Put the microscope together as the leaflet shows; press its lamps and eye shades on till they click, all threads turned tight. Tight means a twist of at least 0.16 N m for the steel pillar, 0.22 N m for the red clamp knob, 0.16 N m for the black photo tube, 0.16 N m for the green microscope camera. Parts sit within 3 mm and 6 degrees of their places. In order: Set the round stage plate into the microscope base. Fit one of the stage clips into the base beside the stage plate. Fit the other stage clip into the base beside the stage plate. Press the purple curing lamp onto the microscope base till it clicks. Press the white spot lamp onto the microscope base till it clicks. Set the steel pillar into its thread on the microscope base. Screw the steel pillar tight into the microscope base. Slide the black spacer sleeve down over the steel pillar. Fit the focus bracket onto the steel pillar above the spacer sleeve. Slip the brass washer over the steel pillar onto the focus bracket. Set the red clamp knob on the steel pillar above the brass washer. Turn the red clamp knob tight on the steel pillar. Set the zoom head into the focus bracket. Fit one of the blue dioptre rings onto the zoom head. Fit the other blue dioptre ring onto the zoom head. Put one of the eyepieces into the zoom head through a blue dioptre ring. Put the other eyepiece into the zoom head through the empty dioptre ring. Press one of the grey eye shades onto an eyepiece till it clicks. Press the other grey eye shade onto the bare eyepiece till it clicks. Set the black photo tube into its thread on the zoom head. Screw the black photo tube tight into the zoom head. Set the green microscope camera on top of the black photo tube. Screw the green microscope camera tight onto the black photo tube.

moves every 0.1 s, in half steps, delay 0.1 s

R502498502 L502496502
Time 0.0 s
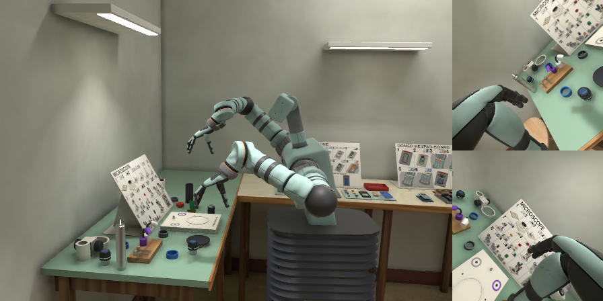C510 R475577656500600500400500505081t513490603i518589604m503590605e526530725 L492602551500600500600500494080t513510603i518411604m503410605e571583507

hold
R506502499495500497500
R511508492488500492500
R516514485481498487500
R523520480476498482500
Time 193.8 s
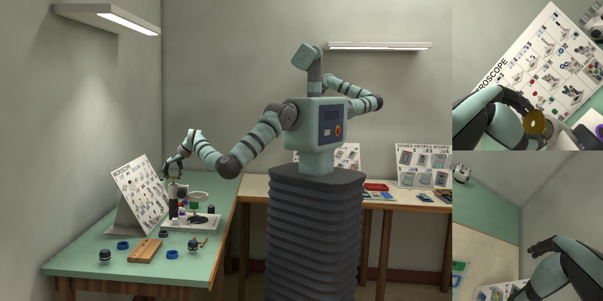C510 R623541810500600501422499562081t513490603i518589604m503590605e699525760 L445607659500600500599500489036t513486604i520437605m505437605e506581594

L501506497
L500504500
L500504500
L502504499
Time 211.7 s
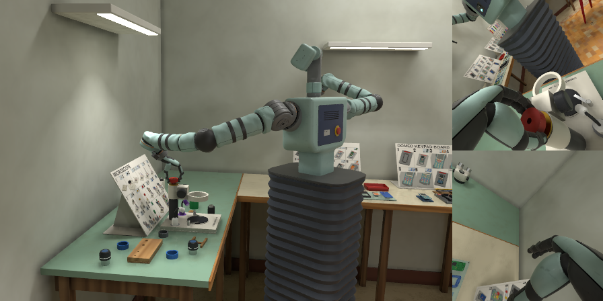C510 R623541810500600500422500562081t513490603i518589604m503590605e699525760 L445610659500600500410500457035t514485605i521437606m506437606e483558614

L502498499500446500500t499509499i499491499m500492499
L502498499500410500500t499507500i499494500m499495500
L501498497500396500500t499502500i499498500
L500496496500394500500
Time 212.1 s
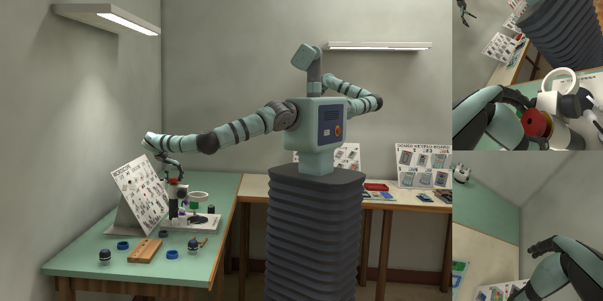C510 R623541810500600500422500562081t513490603i518589604m503590605e699525760 L445610659500600499440499420050t513493604i521430605m506430605e489559600

L500496496501394502500t500498500
L499498498503392501500
L499498498503392501500e530460442
L502496499501394502500
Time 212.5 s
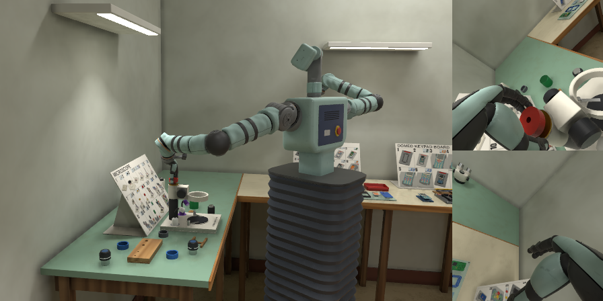C510 R623540810500600501422499562081t513490603i518589604m503590605e699525760 L445610658501600498518498402048t513491604i520430605m505431605e497553584

L504496500503400501500e514482477
L505498502503404501500e516530491
L500498500501400502500
L497496499501394502500
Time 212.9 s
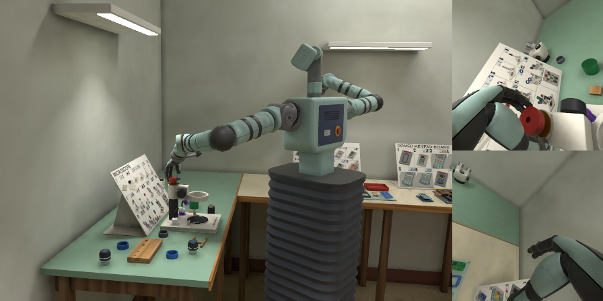C510 R623541810500600501422499562081t513490603i518589604m503590605e699525760 L445610659502600499581498441048t513491604i520430605m505431605e499555582

L497496499499392503500
L499496498499392503500t500497501i500503501m500502500
L500496500499392503500t500495501i500505501m500505500
L501496502496398502500t500495500i500505500m500505500
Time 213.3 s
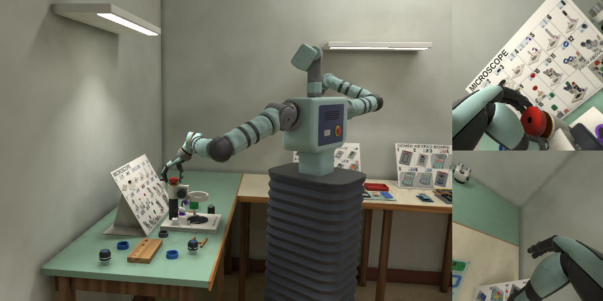C510 R623541810500600501422499562081t513490603i518589604m503590605e699525760 L445610658501600501598498519045t513490605i520432605m505432605e496567595

L501496502496434502500t500496500i500505500m500505500
Lt500496500i500506500m500505500
Lt500496500m500505500
Lt500500499i500506500m500505500
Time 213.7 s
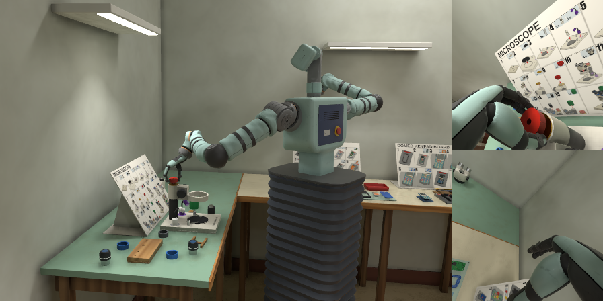C510 R623541810500600500422500562081t513490603i518589604m503590605e699525760 L445610659500600500583500555034t513485605i521438606m505438606e494571602

Lt501487497i499507498m500506498
Lt502472492i498514496m499512495
L502496499500520500500t504460484i497519494m499518492
L502496499500562500500
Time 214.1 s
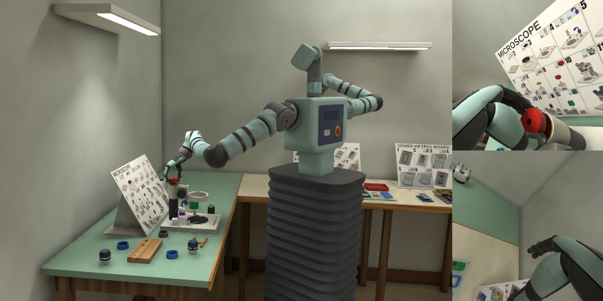C510 R623541810500600501422500562081t513490603i518589604m503590605e699525760 L445610659500600500585500553031t513484604i520440605m505440605e494571601

L501496497500596500500t504461483i498521493m499519492
L501496497502608499500
L501498497502610499500
L501498497502610499500
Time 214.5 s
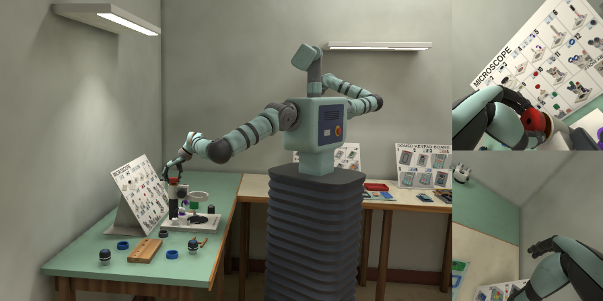C510 R623541810500600500422499562081t513490603i518589604m503590605e699525760 L445610659501600499599499486029t514482604i522440605m503440605e498560586

L501498497502608499500
L501498497502606499500
L498496496503604501500t501463484m502520492e493484503
L498496496503604501500
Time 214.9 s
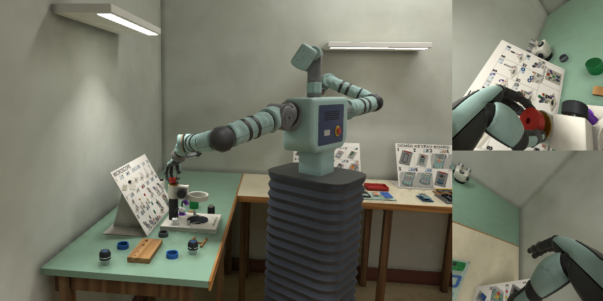C510 R623541810500600500422499562081t513490603i518589604m503590605e699525760 L445610659501600498549498413029t515482604i522440605m503440605e498551582

L499496498502606499500
L500496500504610498500
L500496500504610498500
L502496499502610499500
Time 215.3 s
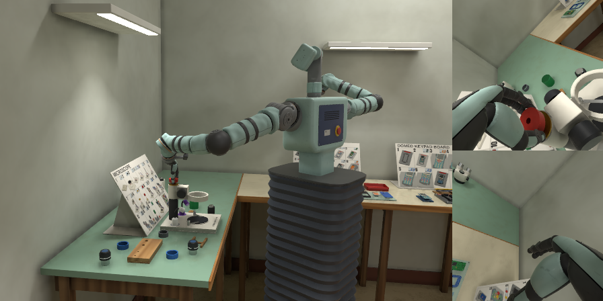C510 R623541810500600501422499562081t513490603i518589604m503590605e699525760 L445610659500600500479500402029t513482604i523441605m506439605e492559594

L503496501500610500500t501476493i496513497m499513496
L503496501498608501500t501496500i499502500m500503500
L502496499498590501500t501501500i500499500m500499500
L500496500500546500500i501498500m501498500
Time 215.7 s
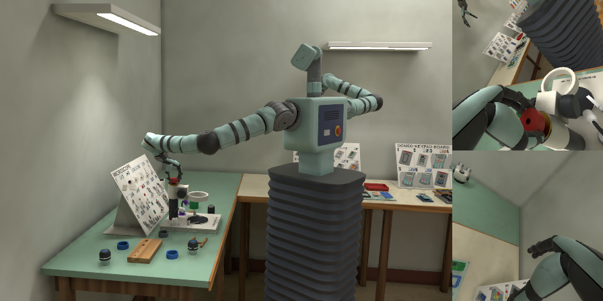C510 R623541810500600501422500562081t513490603i518589604m503590605e699525760 L445610659500600500415500448031t513484605i522440606m505439606e484558613

L500496500500510500500t500501499m500498499
L502496499498496501500t499501500i500498500m500498500
L502498499500478500500t499507500i499494500m500493500
L502498499500438500500t498509500i498492500m500492500
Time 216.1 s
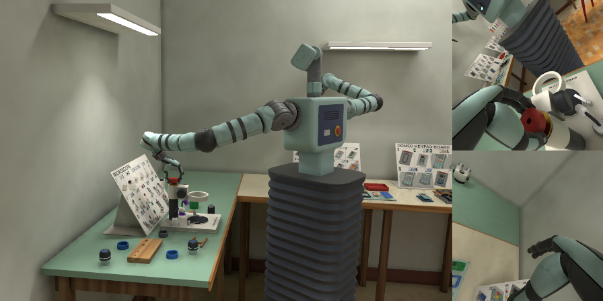C510 R623540810500600501422499562081t513490603i518589604m503590605e699525760 L445610659500600500411500454036t514486604i523437606m505436605e484558613

L501498497499406498500t499506500i498495500m500495500
L500496496500396500500t499502500m500499500
L500496496501394502500t500499500
L499496498503392501500
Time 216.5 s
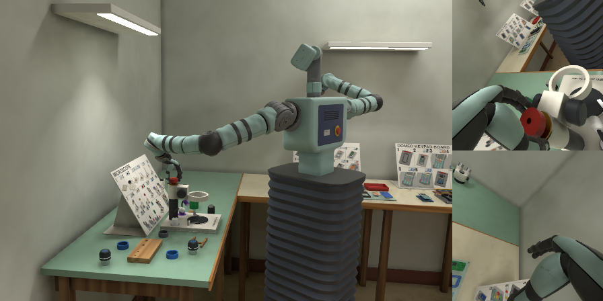C510 R623540810500600501422499562081t513490603i518589604m503590605e699525760 L445610659500600498470499405048t513492604i521431606m506430606e492558594

L499498498503392501500
L501498497501394502500t500499500e528456446
L502496499501396502500
L505496502503400501500e514490481
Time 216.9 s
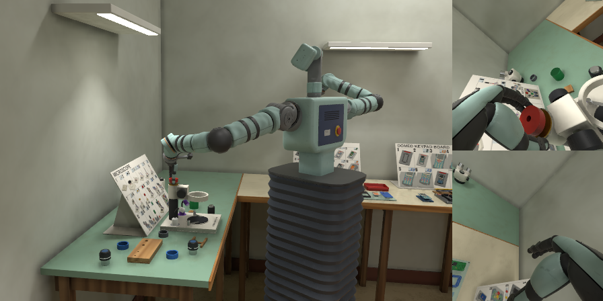C510 R623540810500600501422499562081t513490603i518589604m503590605e699525760 L445610658501600498541498409047t513491604i521431606m506431606e498549582

L505498502503402501500
L499498498501398502500e505552513
L497496499501394502500
L497496499499392503500
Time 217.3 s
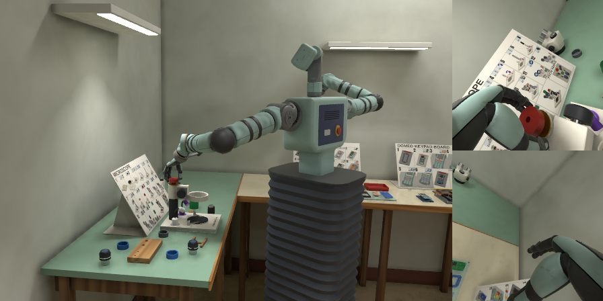C510 R623541810500600501422499562081t513490603i518589604m503590605e699525760 L445610658502600500596498472047t513491604i521431606m506431606e499558585

L500496500499392503500t500496500i499503500m500504500
L500496500498392501500t500495500i499505500m500505500
L500496500496404502500t500495500i500505500m500505500
L501496502494444502500t500496500i500505500m500506500
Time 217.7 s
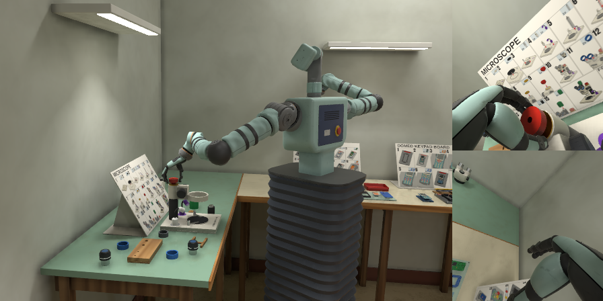C510 R623541810500600501422499562081t513490603i518589604m503590605e699525760 L445610658501600502591498541040t513487604i520435606m506434606e494570600

L501496502496482502500t500496500i500505500m500506500
Lt500496500i500506500m500506500
Lt500499500i500501499m500501499
L501496497500510500500t501484497i499508498m499508497
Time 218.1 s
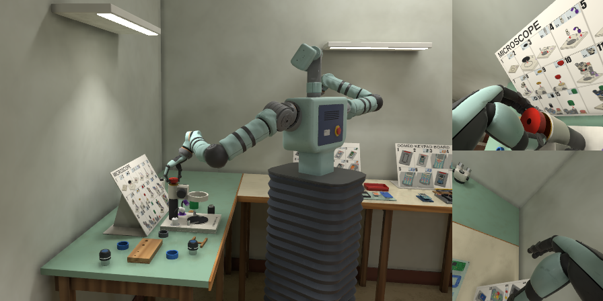C510 R623541810500600501422499562081t513490603i518589604m503590605e699525760 L445610659500600500583500555034t513485605i520439606m506438606e494571603

L501498497500550500500t503470490i498515496m499515494
L503498497500588500500t504461484i498520494m499519492
L503496497500606500500
L501496497502610499500i498521493m499520492
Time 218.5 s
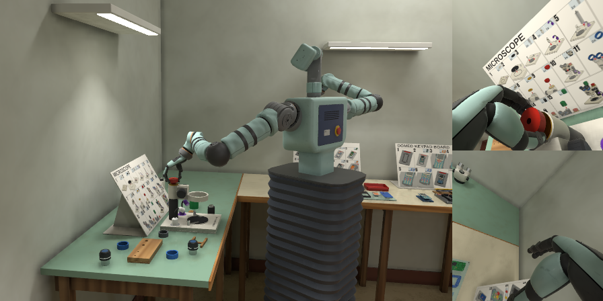C510 R623541810500600500422500562081t513490603i518589604m503590605e699525760 L445610659501600499599499513030t514482604i520439605m505440605e497564590

L502498499502610499500t502463484i498522493
L502498499502610499500m500520492
L503498497502604499500
L500498496502600499500
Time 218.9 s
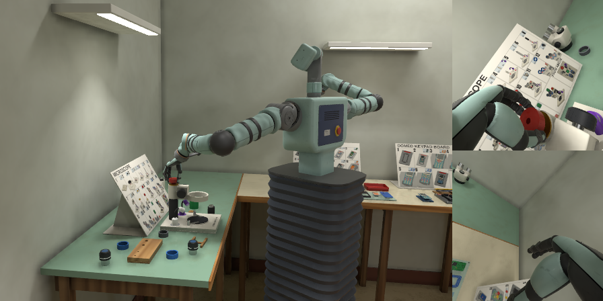C510 R623541810500600501422499562081t513490603i518589604m503590605e699525760 L445610659501600498576498435029t514482604i521440605m504440605e499551581

L498496496502602499500
L499496498502604499500
L501496497504608498500
L502496499504610498500
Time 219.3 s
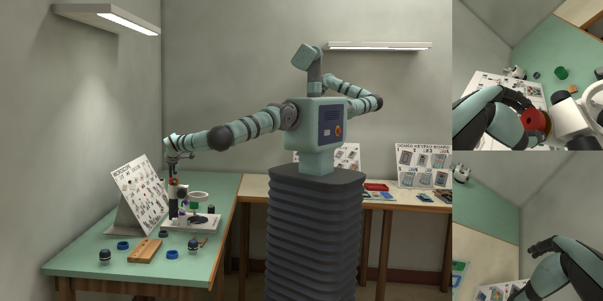C510 R623541810500600500422499562081t513490603i518589604m503590605e699525760 L445610659500600499509499400029t514482604i522440605m505439605e495556588

L502496499502610499500
L502496499500610500500t502470489i496517495m500517494
L502496499500608500500t500488497i498506499m500507498
L502496499500602500500t500501500i500499500m500499500
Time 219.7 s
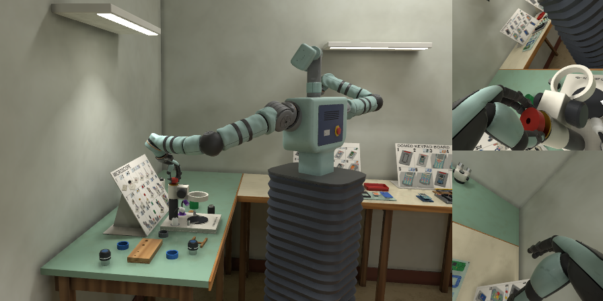C510 R623541810500600501422500562081t513490603i518589604m503590605e699525760 L445610659500600500432500427030t513482604i521440605m505439605e486559607

L502496499498566501500i501499500
L502496499498522501500t500501500i501498500m500498500
L502496499500498500500t500501500i500498500m500498500
L502496499500488500500t499504500i500495500m500495500
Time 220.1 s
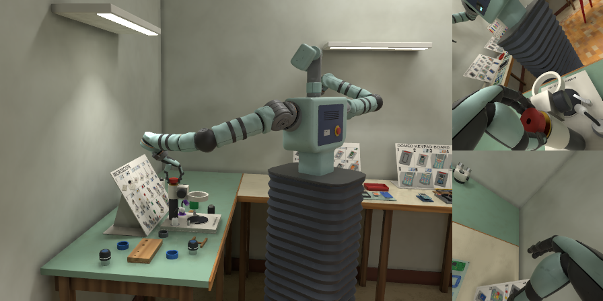C510 R623541810500600500422500562081t513490603i518589604m503590605e699525760 L445610659500600500410500457035t514485604i522438605m505437605e483558614

L502498499500454500500t499509500i499492500m500492500
L501498497500416500500t499507500i499495500m500495500
L499496498500398500500t499503500i498497500
L498496496500394500500t500499500
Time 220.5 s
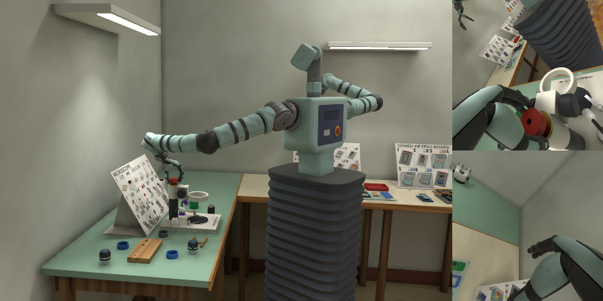C510 R623541810500600500422500562081t513490603i518589604m503590605e699525760 L445610659500600499445499417049t513492604i521431605m505431606e489559601

L500498496502392499500i499500500
L501498497503392501500
L499496498501394502500
L501496497501394502500e519448458
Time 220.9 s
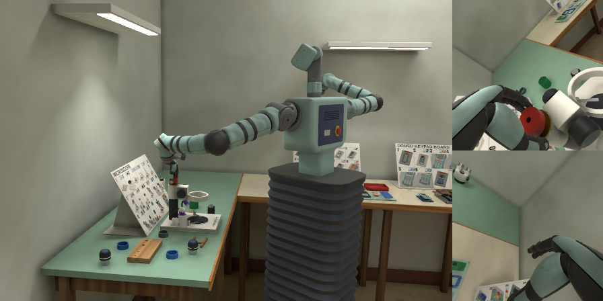C510 R623540810500600501422499562081t513490603i518589604m503590605e699525760 L445610658501600498514498401047t513491604i520431605m505431606e496552585

L504498500503398501500e514470475
L505498502503402501500e516518487
L503498501501400502500
L497496499501396502500
